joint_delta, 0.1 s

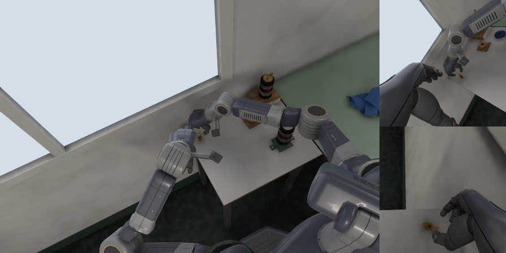R joints 6 70 -79 46 80 -48 -21, 629 50 70, -1 0 -100, 57 82 -1, 19, tips 15 23 124, 15 70 125, 6 44 74, -10 40 66, -21 39 60. L joints 48 82 -51 113 78 -97 27, 443 149 339, 0 0 -100, -87 50 0, 96, tips 15 12 123, 21 -106 124, 4 -106 125, -13 -107 122, -28 -104 102. Torso joints 535. Base. Camera 36 242 1247, 47 -12 -87, -44 -89 -11

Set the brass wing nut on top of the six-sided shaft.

R489486508476507513466501t500500500i500500500m500500500r500500500l500500500 L500500500501500500500500 B500500500
